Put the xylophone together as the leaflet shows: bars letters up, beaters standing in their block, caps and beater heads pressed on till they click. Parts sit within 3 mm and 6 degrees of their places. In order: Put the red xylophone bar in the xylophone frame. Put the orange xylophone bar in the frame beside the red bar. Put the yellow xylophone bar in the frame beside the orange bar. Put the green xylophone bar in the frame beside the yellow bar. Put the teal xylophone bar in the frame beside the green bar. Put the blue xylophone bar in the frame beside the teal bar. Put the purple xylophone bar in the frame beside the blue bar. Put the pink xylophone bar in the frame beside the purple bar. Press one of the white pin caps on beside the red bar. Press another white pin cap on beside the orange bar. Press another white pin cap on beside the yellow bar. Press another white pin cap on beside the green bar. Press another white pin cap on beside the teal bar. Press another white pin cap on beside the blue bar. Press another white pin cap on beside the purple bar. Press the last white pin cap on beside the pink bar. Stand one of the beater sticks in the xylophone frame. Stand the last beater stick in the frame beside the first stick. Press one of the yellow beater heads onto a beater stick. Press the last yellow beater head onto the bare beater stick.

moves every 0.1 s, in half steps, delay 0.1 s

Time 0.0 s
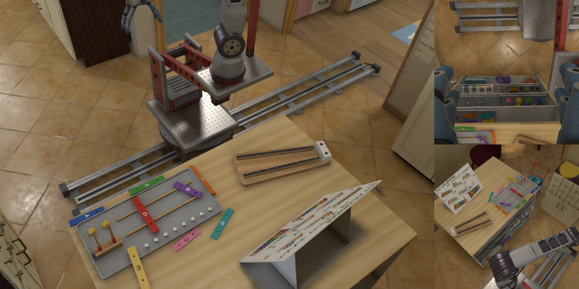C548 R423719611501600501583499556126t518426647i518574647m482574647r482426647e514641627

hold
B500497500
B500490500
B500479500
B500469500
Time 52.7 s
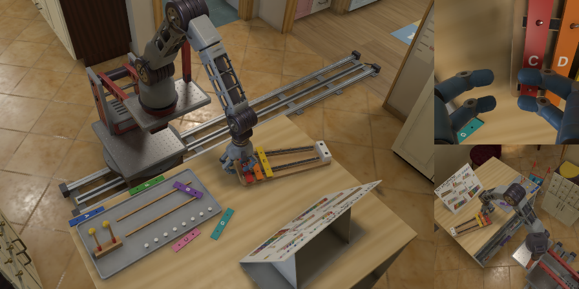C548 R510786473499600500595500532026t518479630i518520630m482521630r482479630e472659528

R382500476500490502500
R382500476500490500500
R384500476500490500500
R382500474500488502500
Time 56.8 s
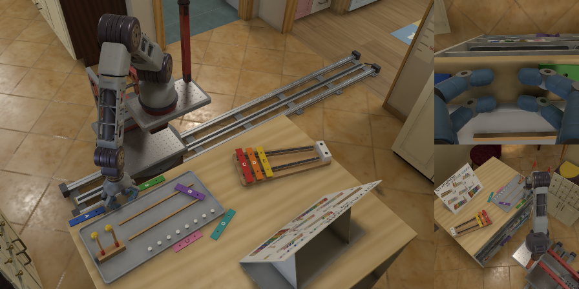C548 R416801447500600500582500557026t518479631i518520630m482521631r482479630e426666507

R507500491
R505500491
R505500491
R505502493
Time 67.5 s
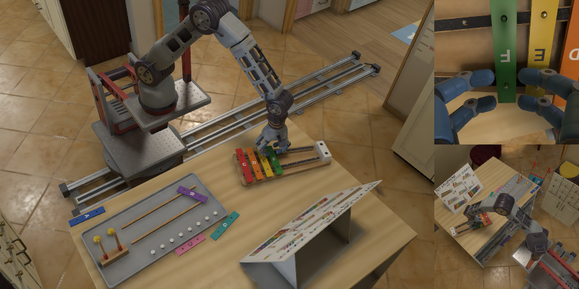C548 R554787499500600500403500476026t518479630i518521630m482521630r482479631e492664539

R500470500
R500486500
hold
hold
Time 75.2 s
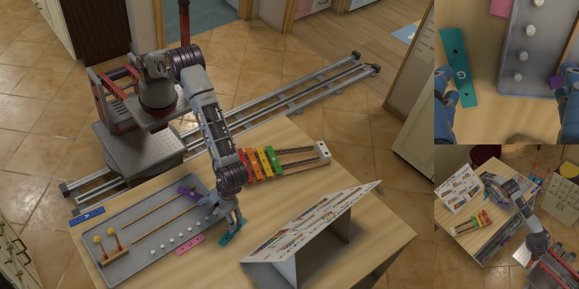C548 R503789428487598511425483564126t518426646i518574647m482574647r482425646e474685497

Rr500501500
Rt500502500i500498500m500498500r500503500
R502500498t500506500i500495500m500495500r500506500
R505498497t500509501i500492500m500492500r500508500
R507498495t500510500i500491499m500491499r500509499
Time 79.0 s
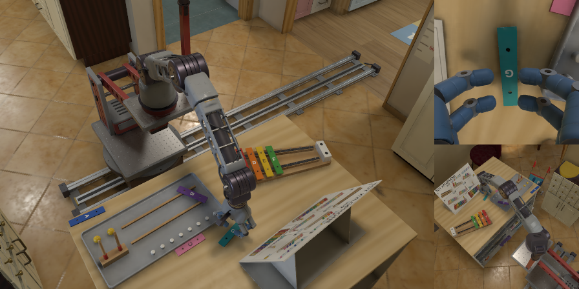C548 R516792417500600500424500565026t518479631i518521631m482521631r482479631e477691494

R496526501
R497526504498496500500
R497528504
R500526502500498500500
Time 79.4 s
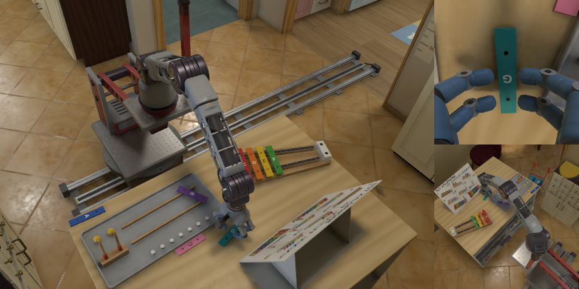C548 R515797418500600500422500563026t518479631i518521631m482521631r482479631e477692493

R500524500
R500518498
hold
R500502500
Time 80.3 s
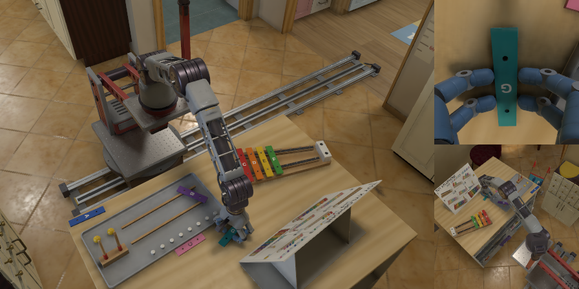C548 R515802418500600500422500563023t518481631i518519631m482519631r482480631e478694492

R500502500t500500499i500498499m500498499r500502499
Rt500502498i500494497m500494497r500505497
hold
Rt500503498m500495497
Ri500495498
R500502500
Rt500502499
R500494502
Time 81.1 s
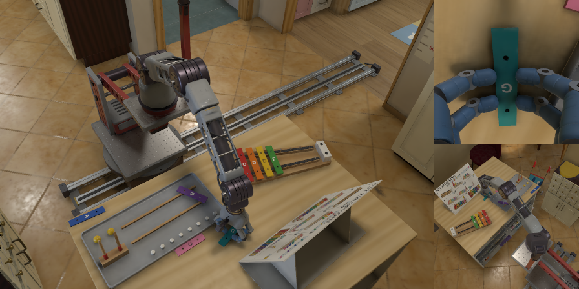C548 R515802418500600500422500563021t518482630i518518630m482518630r482482630e478694492

R501480504
R509470511500498500500
R519470525500494500500t500503498i500494497m500494497r500506497
R527474540500490500500t500504498i500493497m500493497r500507497
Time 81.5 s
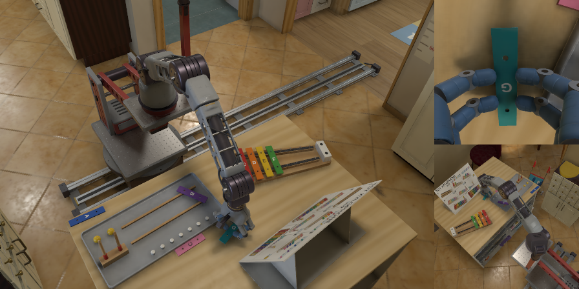C548 R517796422500600500420500560020t518482630i518518630m482518630r482482630e478690495

R533476551500486500500t500505498i500492496r500508496
R542478560500482500500m500492497r500509496
R549480571500478500500t500506497i500491495m500491496r500510495
R552480578500472500500i500490495m500490496
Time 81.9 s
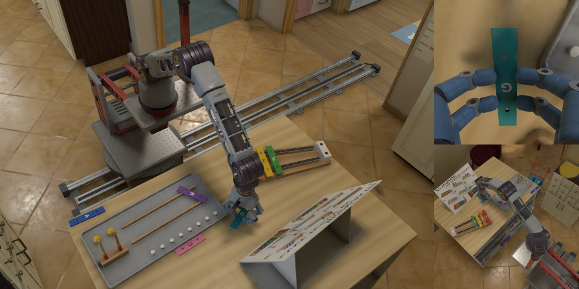C548 R525792433500600500413500550020t518482630i518518630m482518630r482482630e482683503

R554482580502468500500t500507496i500489494m500489494r500511494
R555482582502466500500
R555482582500464500500
R555482582500464500500
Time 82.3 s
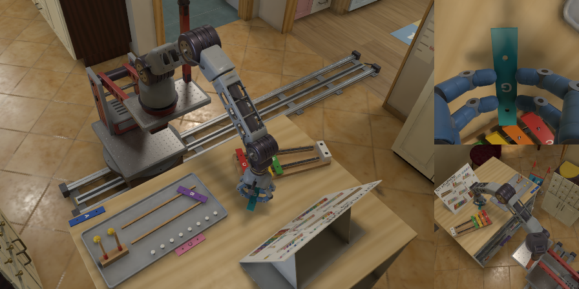C548 R537788451500600500404500526020t518482630i518518630m482518630r482482630e486676514

R556482580502464500500
R556484580502464498500
R555488582500466498500
R555490582500468500500
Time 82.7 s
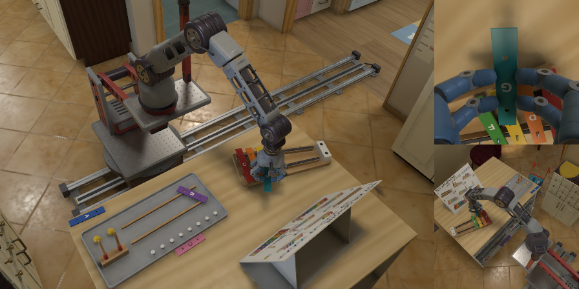C548 R549785469500600500400500500020t518482630i518517630m482518630r482482630e491671524

R555492582500470500500
R554498580502474500500
R550502576502480500500
R542510562500486500500
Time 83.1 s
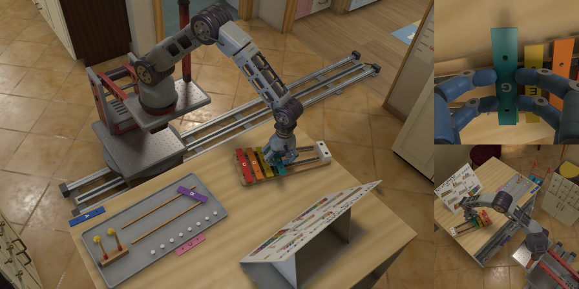C548 R561784486500600500402500480020t518482630i518517630m482518630r482482630e496670532

R530514547500492498500
R519514527
R509508511
R504502503500498500500
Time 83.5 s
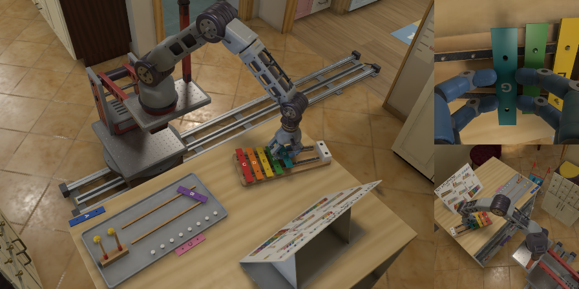C548 R565787493500600500403500477020t518482630i518517630m482517630r482482630e499671535

hold
hold
R500506500
R500512500
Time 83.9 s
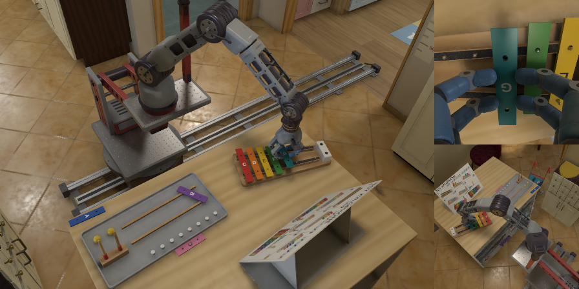C548 R566787493500600500403500476019t518482630i518517630m482517630r482482630e499671535

R500516500
R500516500
R500516500
R500514500
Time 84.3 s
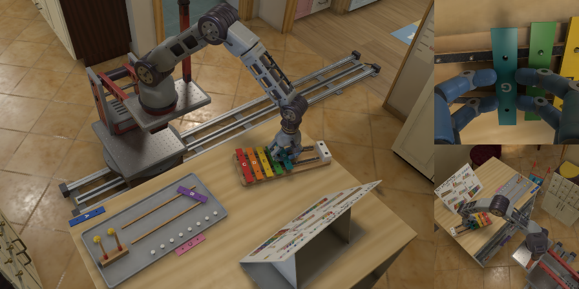C548 R566790493500600500403500476019t518482630i518517630m482517630r482482630e500673534

R500510500
R500508500
hold
hold
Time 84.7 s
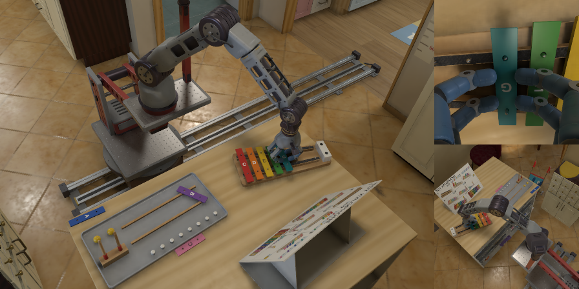C548 R566792493500600500403500476019t518482630i518517630m482517630r482482630e501674534

hold
Rt500504498i500494497m500494497r500506497
Rt500500499i500499500m500499500r500501500
Rt500499500i500501500m500501500r500499500
hold
Rt500498500i500502500m500502500r500498500
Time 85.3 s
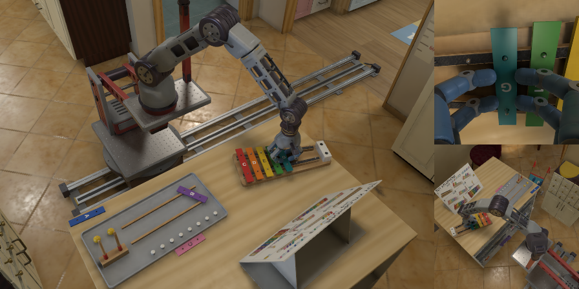C548 R566792493500600500403500476022t518480630i518518630m482519630r482481630e501673534

Rt500498500i500503500m500503500r500498500
Rr500498500
hold
R489488494500502500500i500501501m500501501
R467468487
R438462477500506500500
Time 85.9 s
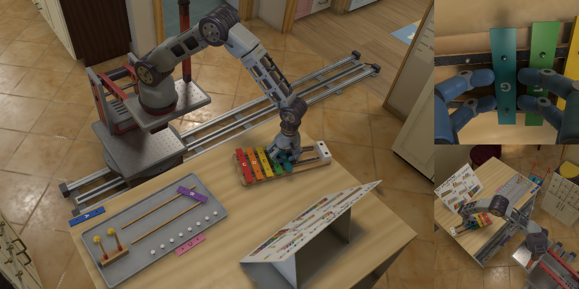C548 R564790492500600500403500477025t518479630i518521630m482521630r482479630e498671534

R410476467500512500500
R390490461500516500500
R384496460500518500500
R385498458500520502500
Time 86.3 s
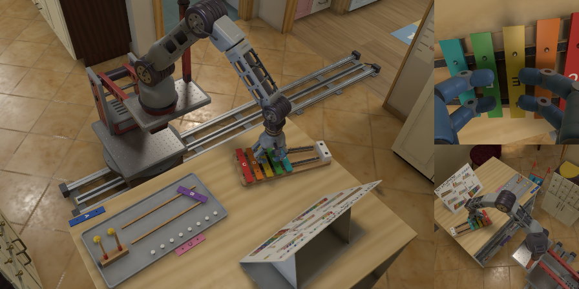C548 R544786485501600500401501486026t518479630i518521631m482521631r482479630e485663532

R385500458500522502500
R385500458500522502500
R385500458500524500500
R386500460500526500500
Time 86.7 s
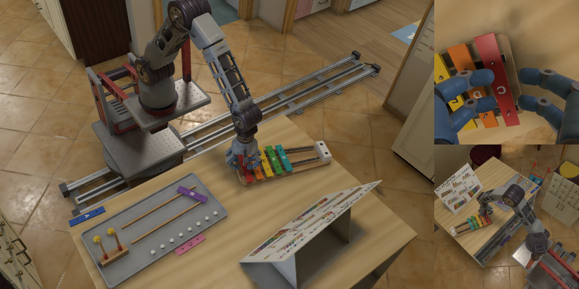C548 R518786476501600500400501502026t518479630i518521631m482521631r482479630e472658529

R386500460500526502500
R387500458502526502500
R385500458502528502500
R384500460500528502500
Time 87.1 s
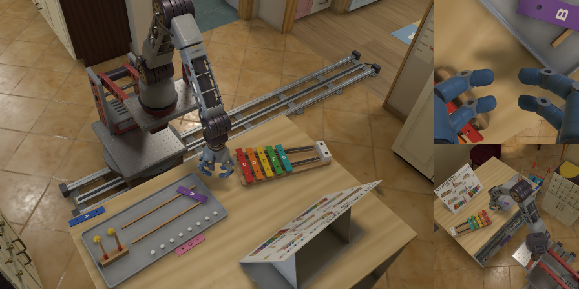C548 R490786466501600501403501525026t518479630i518521631m482521631r482479630e460656526

R384500460500528502500
R385500458500530502500
R385500458500530502500
R386500460500528502500
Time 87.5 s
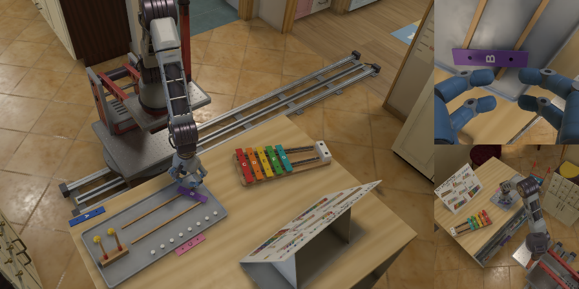C548 R468786458501600501410500543026t518479630i518521631m482521631r482479630e449656522

R386500460500528502500
R384500460500528502500
R385500458500528502500
R387500458500526502500
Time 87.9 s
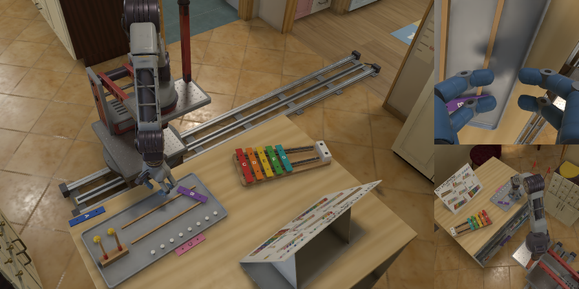C548 R443786450501600501421500561026t518479630i518521631m482521631r482479630e438658517

R386500460500524500500
R384500460500524500500
R384500460500524502500
R386502460500522502500
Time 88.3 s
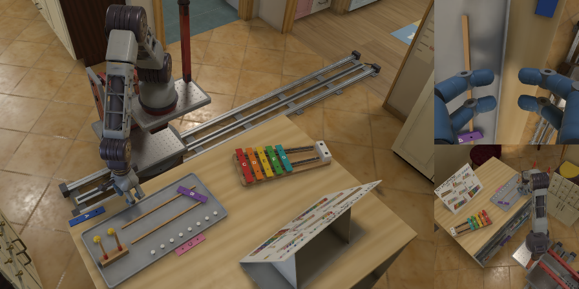C548 R415786439501600501436500577026t518479630i518521631m482521631r482479630e426663511

R386502460500520502500
R388506460500518502500
R392512461500514502500
R408520467500510502500
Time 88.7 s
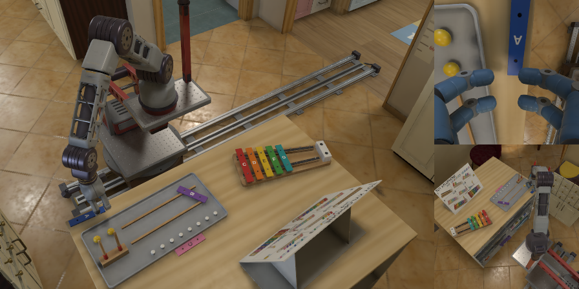C548 R394787432501600501446499584026t518479630i518521631m482521631r482479630e414671504

R433528477500508502500
R461526487
R485512494
hold
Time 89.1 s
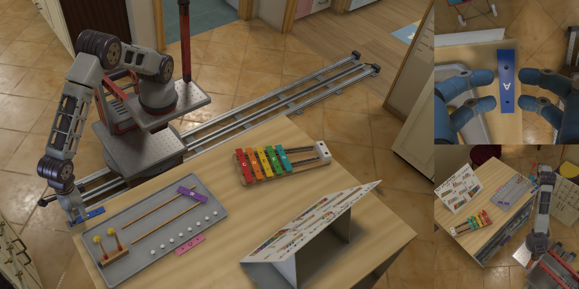C548 R381792427501600502450499586026t518479630i518521631m482521631r482479630e409677500

hold
hold
R504510503
R508520503
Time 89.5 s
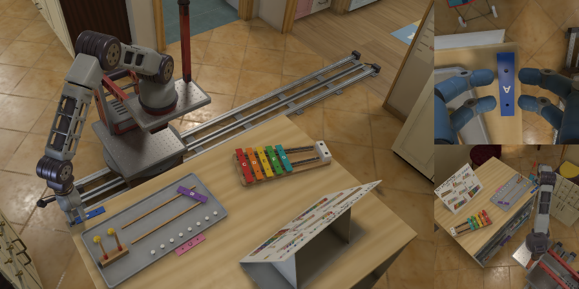C548 R382793428500600501450499586026t518479630i518521631m482521631r482479630e409677500

R507526505
R505526505498500500500
R504526503
R504526501
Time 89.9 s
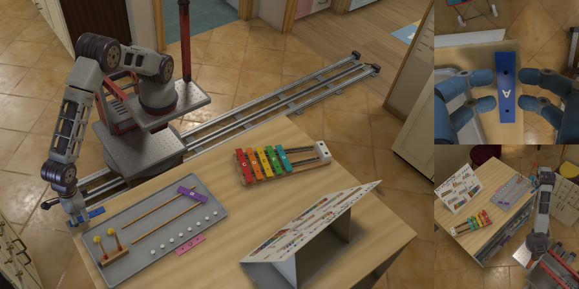C548 R383798428500600500450500586026t518479630i518521631m482521631r482479630e409678499

R502524500
R500520500
hold
hold
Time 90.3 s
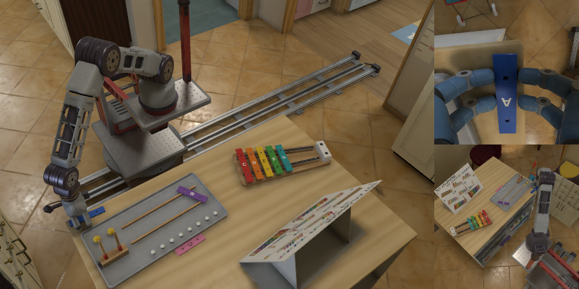C548 R383802428500600501450500586026t518479630i518521631m482521631r482479630e408680497

R500500500
hold
Rt500502501i500498500m500498500r500501501
Rt500505501i500495500m500495500r500505501
Rt500505500i500495500m500495500r500505500
Rt500499499i500499499m500499499r500501499
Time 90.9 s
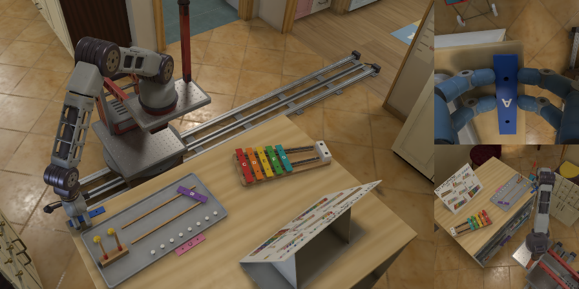C548 R383802428500600500450500586022t518482631i518519631m482519631r482481631e408680497

Rt500502498i500494497m500495497r500505497
Rm500494497
Rm500495498
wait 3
R500498500
R504486501
R508476501
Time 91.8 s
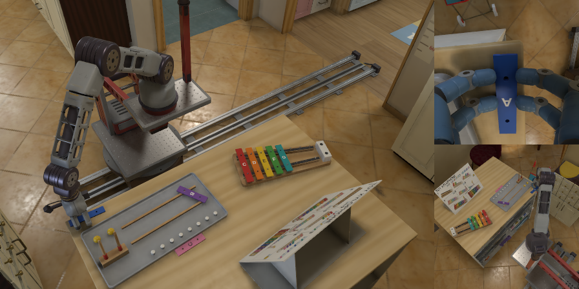C548 R383801428500600500450500586020t518481630i518518630m482518630r482482630e409679498

R521472507500498500500t500504498i500495497m500495498r500506497
R537476513500496500500i500494497m500494497r500507497
R554480518500494500500t500505498i500493497m500493497r500508497
R564484519500492500500t500505497i500492496m500492496r500509496
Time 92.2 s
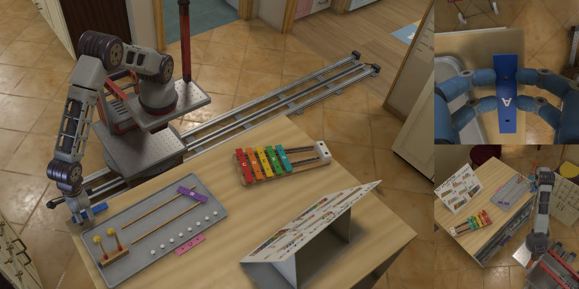C548 R389796430500600500448500585020t518481630i518518630m482518630r482482630e413674501

R576488522500490500500t500506497i500491496m500491496
R583490528500488500500i500490495r500510495
R589490528500486498500t500507496i500489495m500490495r500511494
R591490529500484498500i500488494m500489495r500512494
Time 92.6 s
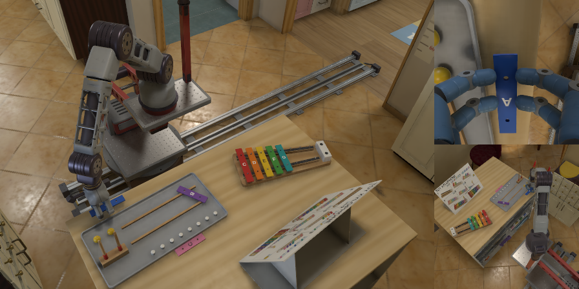C548 R406793436500600500441500581020t518482630i518518630m482518630r482482631e423668506

R593492529502484500500
R593492529502484500500
R591492529500482498500
R591492529500482498500
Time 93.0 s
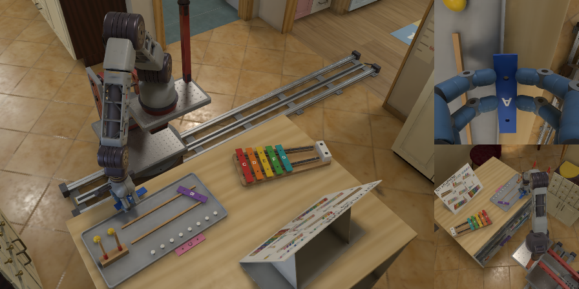C548 R426791442500600500431500573020t518482630i518518630m482518630r482482631e433663510

R591492529500482500500
R591492529500480500500
R591492529500480498500
R593492529500480498500
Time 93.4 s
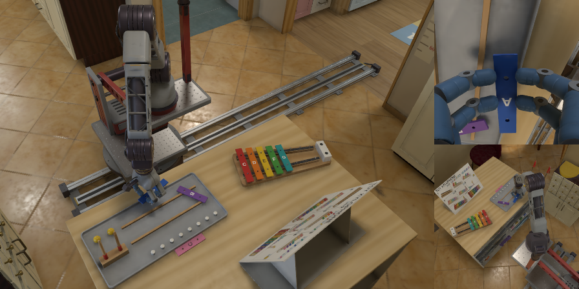C548 R446790448500600500421500562020t518482630i518518630m482518630r482482631e442660515

R593490529500480498500
R591490529500478498500
R591492529500478500500
R591492529500478500500
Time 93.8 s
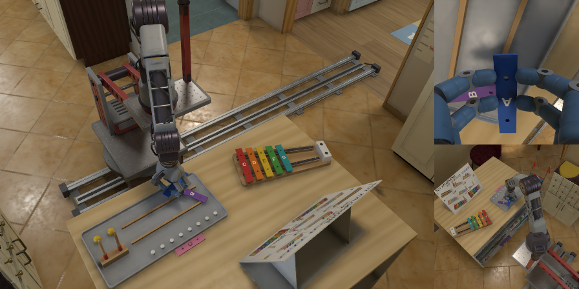C548 R466788455500600500413500549020t518482630i518518630m482518630r482482631e451658520

R591492529502478498500
R591492529502478498500
R593492529500478498500
R593492531500478498500
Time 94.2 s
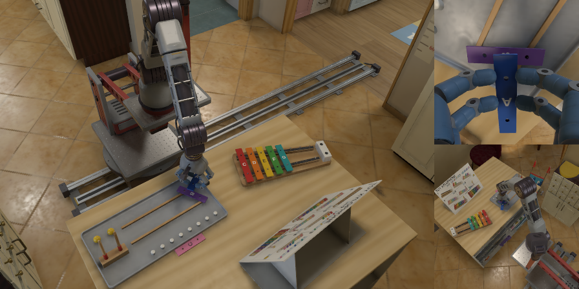C548 R486786461500600500406500533020t518482630i518518630m482518630r482482631e460657523

R591492531500480500500
R591492529500480500500
R591492529500478498500
R591494529500478498500
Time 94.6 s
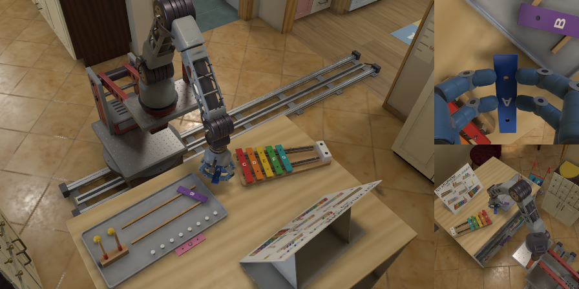C548 R506784467500600500402500518020t518482630i518518630m482518630r482482631e469658527

R591496529500480498500
R593496529500482500500
R591496531500482500500
R591498529500482498500
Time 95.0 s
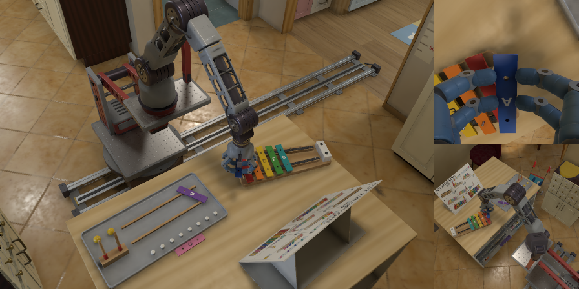C548 R526783474500600500400500503020t518482630i518518630m482518630r482482631e479661529

R591500529502482498500
R593500529500482498500
R591500531500484500500
R591500531500486500500
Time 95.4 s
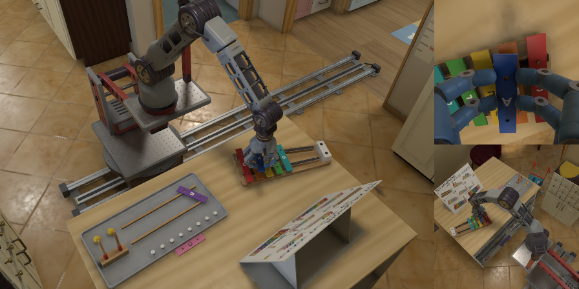C548 R546783480500600500401500489020t518482630i518518630m482518630r482482631e489666531

R591502529500486498500
R591502529500488498500
R583504528500490500500
R573506524500492500500
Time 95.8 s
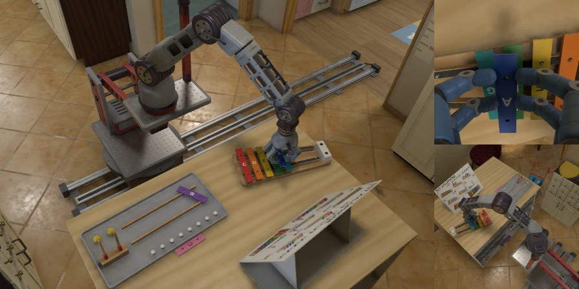C548 R565784487500600500402500480020t518482630i518518630m482518630r482482631e500673533

R556512518500494498500
R541516512
R522510505
hold
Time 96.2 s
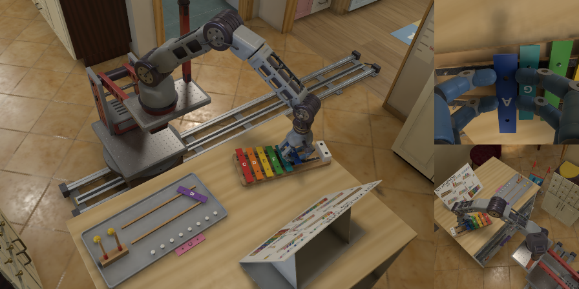C548 R577786490500600500403500476020t518482630i518518630m482518630r482482631e506678533

hold
hold
R500508502
R500514502
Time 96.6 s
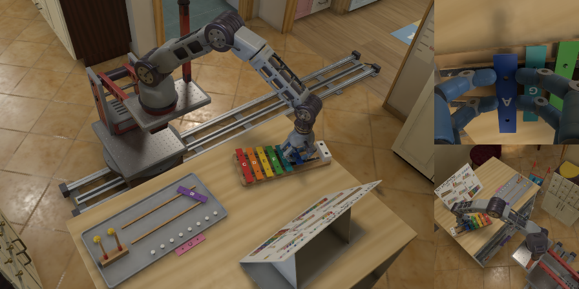C548 R577787490500600500403500476020t518482630i518518630m482518630r482482631e506678533

R500518500
R498516500
R498516500
R500514500
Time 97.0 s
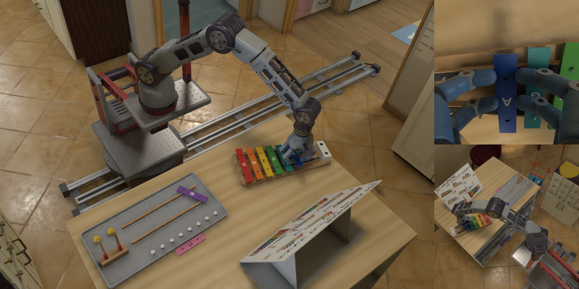C548 R576790490500600500403500476020t518482630i518518630m482518630r482482631e507680532

R500512500
R500508500
hold
hold
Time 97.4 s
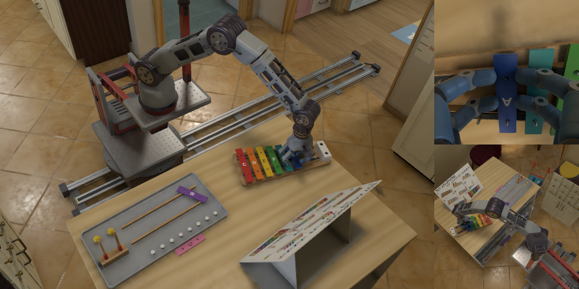C548 R576792490500600500403500476020t518482630i518518630m482518630r482482631e507680532

Rt500506497i500491496m500491496r500510495
Rt500502499i500497499m500497499r500503499
Rt500499500i500501500m500501500r500499500
hold
Rt500498500
Rt500498500i500502500m500502500r500498500
Ri500503500m500502500r500498500
